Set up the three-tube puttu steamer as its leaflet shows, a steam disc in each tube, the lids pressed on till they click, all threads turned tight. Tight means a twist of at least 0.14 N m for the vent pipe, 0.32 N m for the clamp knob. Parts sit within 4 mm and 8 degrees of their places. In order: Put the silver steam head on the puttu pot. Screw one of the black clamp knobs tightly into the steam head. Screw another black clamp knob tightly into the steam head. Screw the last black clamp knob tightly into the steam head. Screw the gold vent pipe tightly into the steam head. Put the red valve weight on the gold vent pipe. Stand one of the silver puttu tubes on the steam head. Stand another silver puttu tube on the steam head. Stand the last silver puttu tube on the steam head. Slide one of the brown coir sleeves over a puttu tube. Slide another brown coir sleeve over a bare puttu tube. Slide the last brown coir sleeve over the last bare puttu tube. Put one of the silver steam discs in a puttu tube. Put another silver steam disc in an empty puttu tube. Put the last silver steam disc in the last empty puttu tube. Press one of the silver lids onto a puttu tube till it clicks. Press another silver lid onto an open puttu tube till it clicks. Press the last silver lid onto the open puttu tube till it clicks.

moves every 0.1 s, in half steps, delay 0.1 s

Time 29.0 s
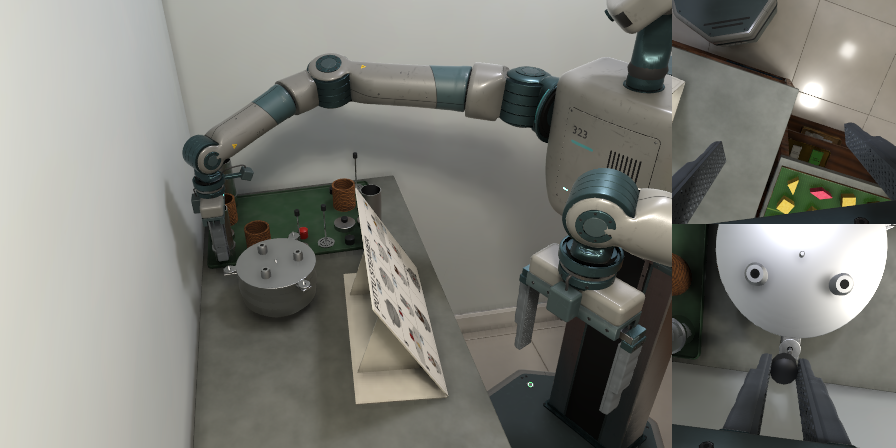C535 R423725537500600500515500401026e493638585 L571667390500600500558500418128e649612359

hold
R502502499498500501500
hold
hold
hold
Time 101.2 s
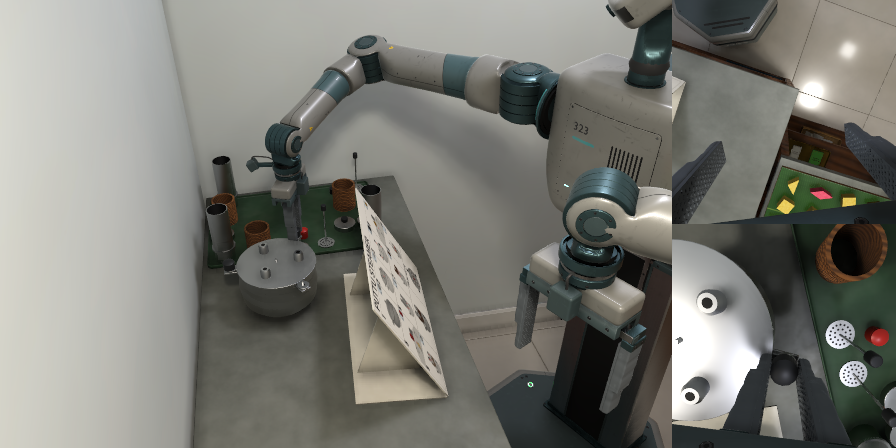C535 R464734568500600500536499593027e517643630 L571666390500600500558500418128e649610359

R503498501499658503500
R503498501499658503500
R502498499499656503500e497498499
R502498499501628502500
R503498501501582502500
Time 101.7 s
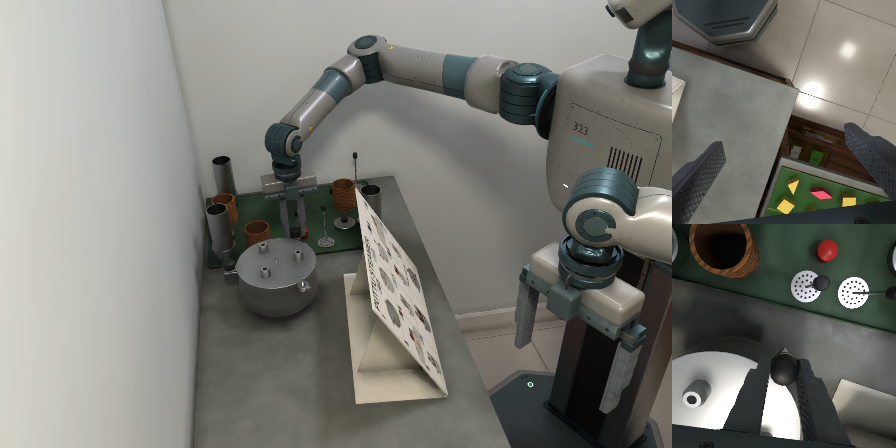C535 R464734568501600500599499513027e517643631 L571666390500600500558500418128e649610360

hold
hold
hold
hold
R503498501501452502510
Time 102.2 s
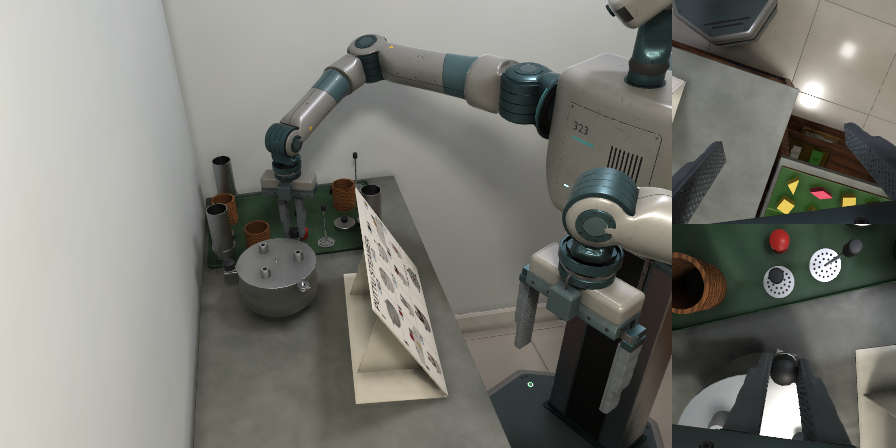C535 R464734568500600500598499478027e517643631 L571666390500600500558500418128e649610359

R503498501501404502500
R503498501501364502500
R502496499501350502500
R502496499501344502500
R501496497501344502500e495496497
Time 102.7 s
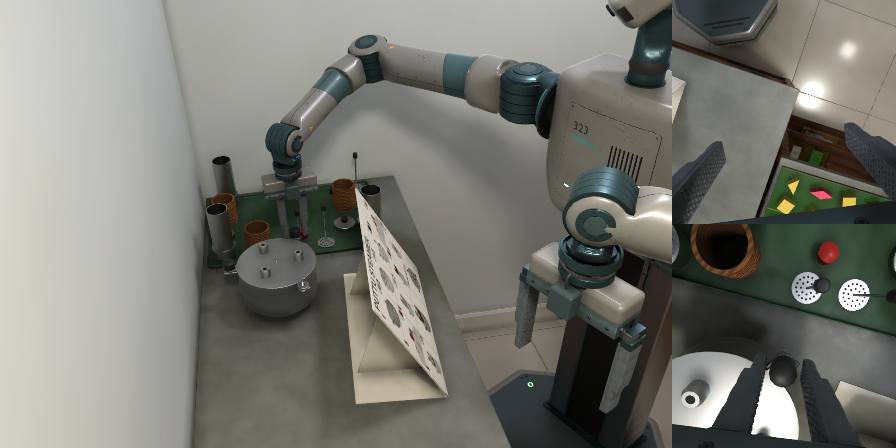C535 R464734568500600500594500535037e518643631 L571666390500600500558500418128e649610359

R502498499500342500500
R502496499500344500500
R502498499500342500500
R502496499500344500500
R502498499501342502500
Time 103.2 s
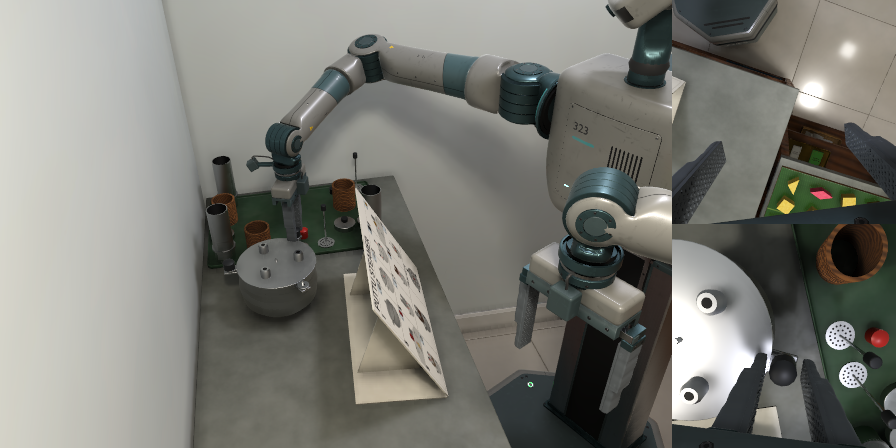C535 R464734568500600500514500599037e518643631 L571666390500600500558500418128e649610359

R502498499501344502500e495496497
R504498499500342500500
R504496499500342500500
R504496499500342500500
R502498499500344500500
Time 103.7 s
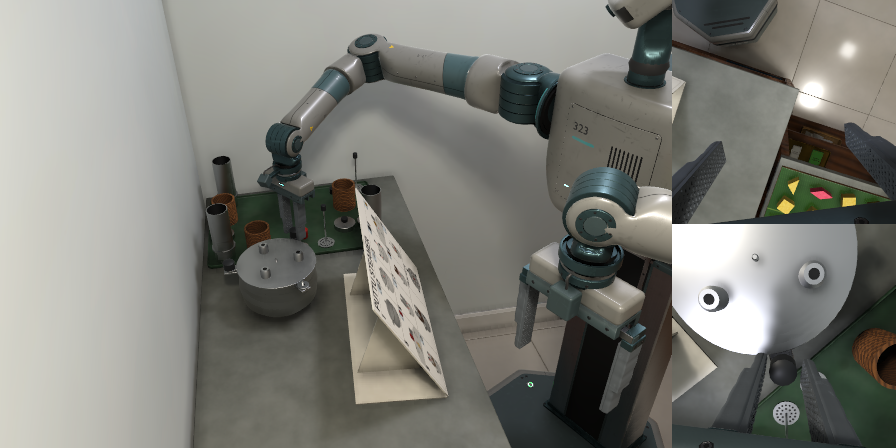C535 R464734568500600500427500568037e517643631 L571666390500600500558500418128e649610359

R502498499500344500500
R502498499500344500500
R504496499501342502500e496496495 Le498502501
R504496499501342502500
R504496499501342502500
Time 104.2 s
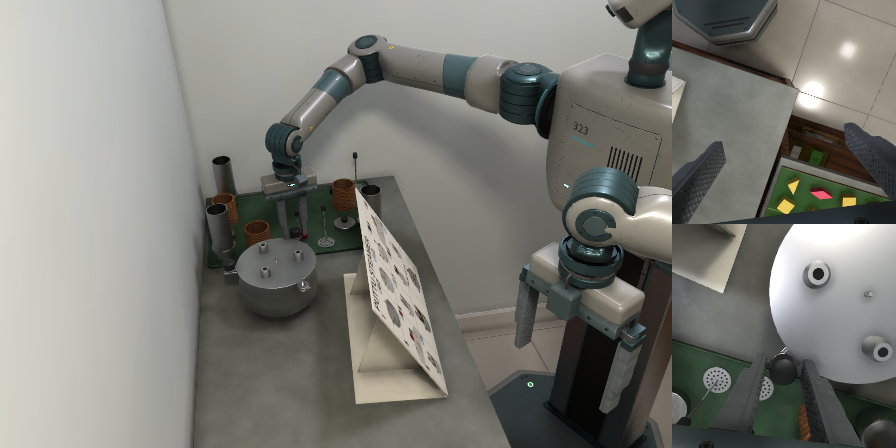C535 R464734568500600500409500459037e518643631 L571666390500600500558500418128e649610360

R502498499500344500500
R503498501502344499500
R502498499502344499500
R504496499501348502463e492496494
R504498499500418500500
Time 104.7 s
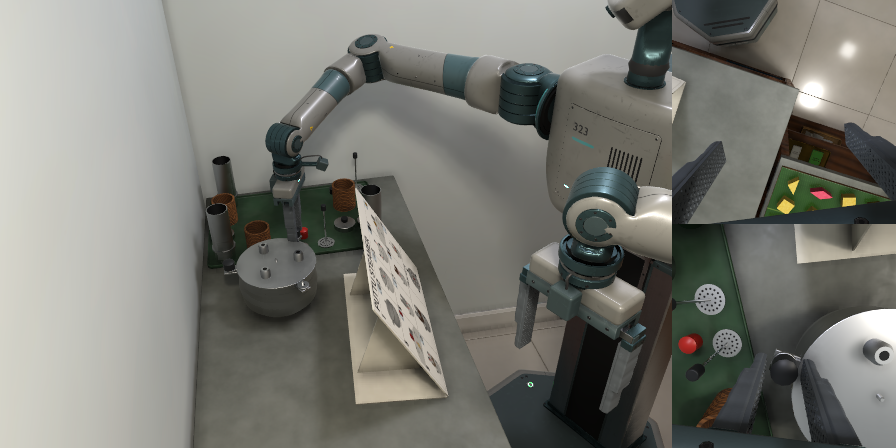C535 R464734568500600500481500402037e518643631 L571666390500600500558500418128e649610360

R504496499500512500500
R502496499500594500500
R502496499500636500500
R502496499500652500500
R502496499500656500500
